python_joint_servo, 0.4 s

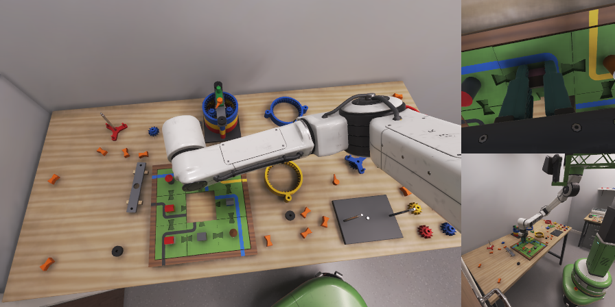R joints -138 -50 69 109 45 -87 -80, 724 137 31, 0 0 -100, -40 -91 0, 18. Torso joints 546. Base. Head -30 65. Camera 495 165 645, 37 -21 -91, -50 -87 0
arm.servo_j([-2.403, -0.871, 1.198, 1.911, 0.793, -1.523, -1.396])
arm.gripper.move(0.018)
torso.move(0.546)
base.move(0.000, 0.000, 0.000)
head.move(-0.524, 1.135)

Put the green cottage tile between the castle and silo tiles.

arm.servo_j([-2.404, -0.869, 1.199, 1.908, 0.792, -1.523, -1.391])
arm.gripper.move(0.032)
head.move(-0.525, 1.133)
